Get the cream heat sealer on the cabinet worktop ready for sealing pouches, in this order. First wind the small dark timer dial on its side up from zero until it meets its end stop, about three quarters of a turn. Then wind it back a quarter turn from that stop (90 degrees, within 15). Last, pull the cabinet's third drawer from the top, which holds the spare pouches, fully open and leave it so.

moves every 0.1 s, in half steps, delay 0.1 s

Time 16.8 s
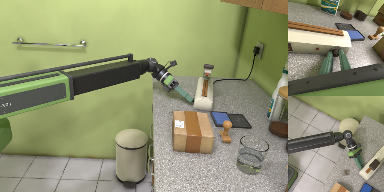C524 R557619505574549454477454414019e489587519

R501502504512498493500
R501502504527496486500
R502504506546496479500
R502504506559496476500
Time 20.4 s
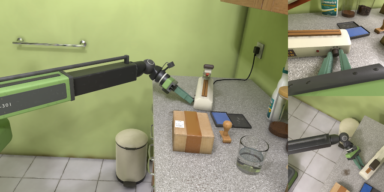C524 R558620506582549471474486404020e484587509

R501502508572500482500
R501500508572500487500
R501500508565498491500
R500500506556496495500
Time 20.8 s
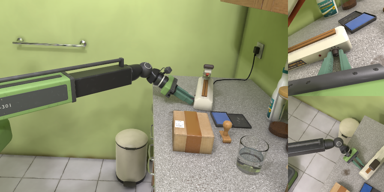C524 R558619506587549491475527407020e480587497

R502500506540496498500
R502500506527498499510
R501500504515500499508
R501500504506500500500
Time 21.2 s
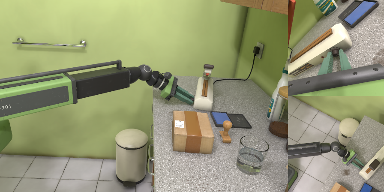C524 R558619507587549502477545414028e479587491

hold
R499500498496500501500
R499502498481502501500
R501502497462502501500
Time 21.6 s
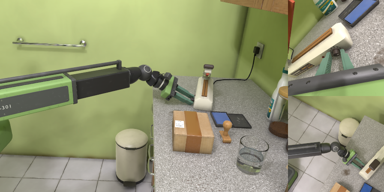C524 R558619507587549501477543413028e479587491

R501502497438502505500
R501502496423502511500
R498502494413502517500
R498500494413502523500
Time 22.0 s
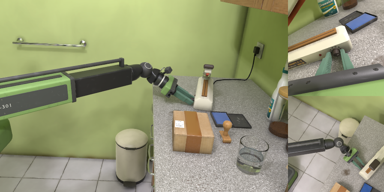C524 R558620506584549476475497403028e482587504

R498498494422502526500
R499498496435504526500
R499498496454504521500
R499498498471504515473
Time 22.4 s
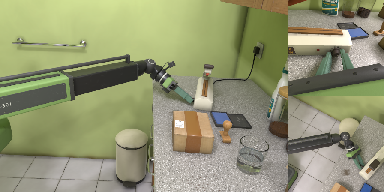C524 R558619506576549457477459412025e488587517

R497498499486502507500
hold
hold
R501500504502498499500
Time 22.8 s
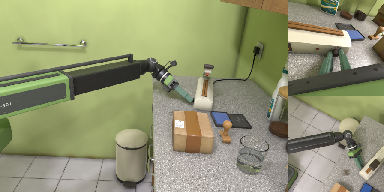C524 R557619505574549454477454414020e489587519

R501502504511498494500
R501502504524496489500
R502502506540496481500
R502504506551496477500
R502504506558498479500
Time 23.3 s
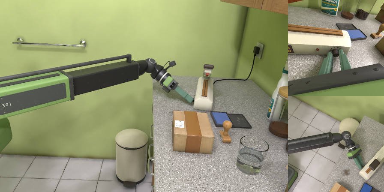C524 R558619506580549464475472407019e486587513

R502504506563500479500
R503504508564500483500
R503504508565500487500
R501504508564498489500
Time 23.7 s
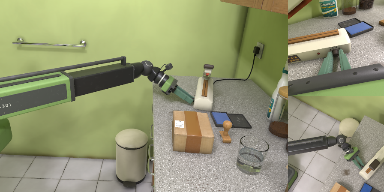C524 R558619506585549482474509404019e481587502

R501502508564498494500
R501502508556496497500
R500502506544496499500
R502502506528498501500
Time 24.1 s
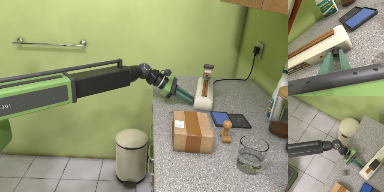C524 R558619506587549498477538410019e479587492

hold
hold
hold
R501504504490500502500
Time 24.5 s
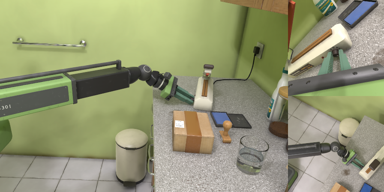C524 R558619507587548501477545414019e479587491

R501504504475502503500
R503506501455502504500
R502506499439502507500
R502506499432500512500
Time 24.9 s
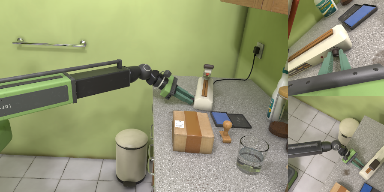C524 R558619506587549492475529408019e480587498

R502504499430500517500
R501504497431498521500
R499502498432500525500
R499502498439500526500
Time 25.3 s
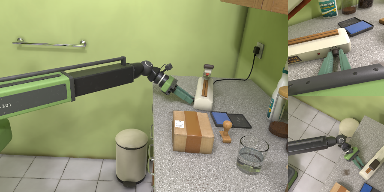C524 R557619506582549469474482405019e484587510

R500502500448502525500
R500502500463502520500
R500502500476502515510
R503502501488500509508
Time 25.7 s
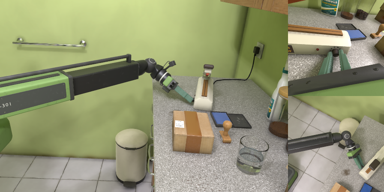C524 R557619505575549455477456414025e489587519

R502502499495500504500
hold
R500500500504500499500
R501502502516498492500
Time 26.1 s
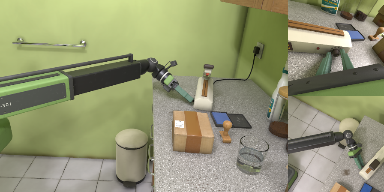C524 R557619505574549454477453415027e489587520

R501502502534498483500
R501502502559496474500
R501502504576498470500
R502500506590498472500
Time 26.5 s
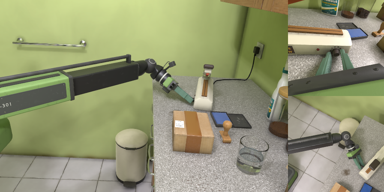C524 R558620506580549466475476406027e484587510

R502498506594500477500
R502498506588498485500
R499496504576496492500
R501496504556494497500
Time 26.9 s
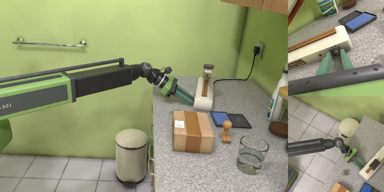C524 R558620507587549492475530408027e480587495

R499496503538496499473
hold
hold
R501500502502498499500
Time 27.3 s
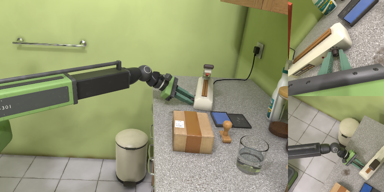C524 R558619507587549505477550416020e479587489

R501500502498500501500
R501500502487500500500
R500502500470502500500
R500502500449504501500
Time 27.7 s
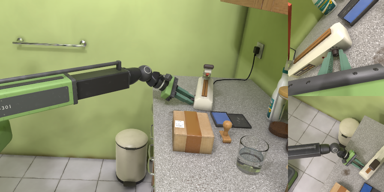C524 R558619507587549502477545414020e479587491

R499502498434502505500
R499502498425502510500
R499502498423500515500
R499500498424500519500
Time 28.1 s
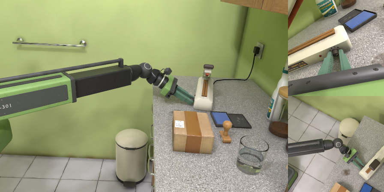C524 R558620506585549483474512404020e482587503

R499500498426498525500
R499500498433500526500
R500498500443500525500
R500498500458502519500
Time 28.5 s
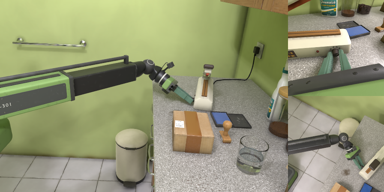C524 R557619505578549462475470408020e487587516

R501500502473500514500
R501500502486500507500
hold
hold
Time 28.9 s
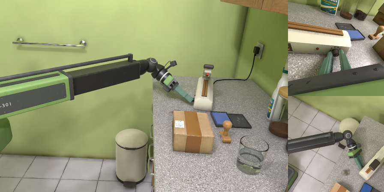C524 R557619505574549454476455414019e489587519

hold
R501500504507498495500
R501502504516496492500
R503502503525496487500
R503502503527496486500
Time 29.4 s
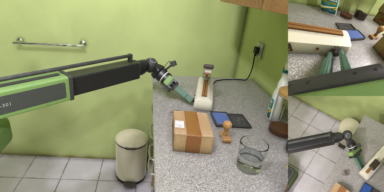C524 R557619505577549458476462411019e487587517

R503502503524498489500
R503502503520498491500
hold
hold
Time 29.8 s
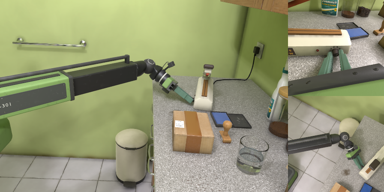C524 R557619506580549465475474407019e485587512

hold
R500500500500500500500
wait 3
R500500500500500500510
R500500500500500500508
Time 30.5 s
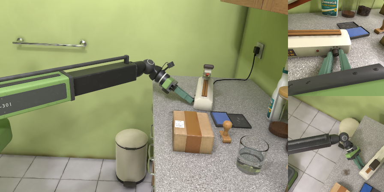C524 R557619506580549465475475407019e485587512

hold
hold
R500500500
R489500504
R474498510
